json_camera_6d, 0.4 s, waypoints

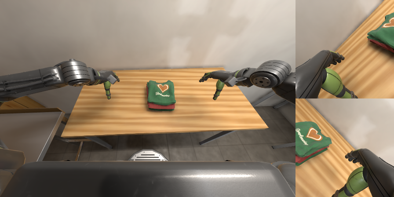R 314 -52 513, -4 53 85, -28 -82 50, 96, tips 15 -12 123, 21 106 124, 4 106 126, -12 107 121, -28 104 103. L -182 -56 522, 1 54 84, -19 83 -53, 96, tips 15 12 123, 21 -106 124, 4 -106 126, -13 -106 121, -27 -102 104. Base. Head 0 55. Camera 597, 0 -57 -82
{"right": {"position": [0.314, -0.052, 0.513], "rotation": [-0.960, 0.214, -0.183, -0.278, -0.821, 0.499], "gripper": 0.096, "thumb": [0.015, -0.012, 0.123], "index": [0.021, 0.106, 0.124], "middle": [0.004, 0.106, 0.126], "ring": [-0.012, 0.107, 0.121], "little": [-0.028, 0.104, 0.103]}, "left": {"position": [-0.182, -0.056, 0.522], "rotation": [0.982, 0.152, -0.115, -0.190, 0.829, -0.525], "gripper": 0.096, "thumb": [0.015, 0.012, 0.123], "index": [0.021, -0.106, 0.124], "middle": [0.004, -0.106, 0.126], "ring": [-0.013, -0.106, 0.121], "little": [-0.027, -0.102, 0.104]}, "base": [0.000, 0.000, 0.000], "head": [0.000, 0.960]}

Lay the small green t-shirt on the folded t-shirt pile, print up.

{"right": {"position": [0.330, -0.058, 0.513], "rotation": [-0.966, 0.203, -0.160, -0.257, -0.812, 0.524], "gripper": 0.095, "thumb": [0.015, -0.012, 0.123], "index": [0.021, 0.106, 0.124], "middle": [0.004, 0.106, 0.126], "ring": [-0.012, 0.107, 0.121], "little": [-0.028, 0.104, 0.102]}, "left": {"position": [-0.204, -0.064, 0.523], "rotation": [0.985, 0.141, -0.096, -0.170, 0.814, -0.556], "gripper": 0.096, "thumb": [0.015, 0.012, 0.123], "index": [0.021, -0.106, 0.125], "middle": [0.004, -0.106, 0.126], "ring": [-0.013, -0.106, 0.121], "little": [-0.028, -0.104, 0.102]}, "base": [0.000, 0.000, -0.001], "head": [0.001, 0.960]}
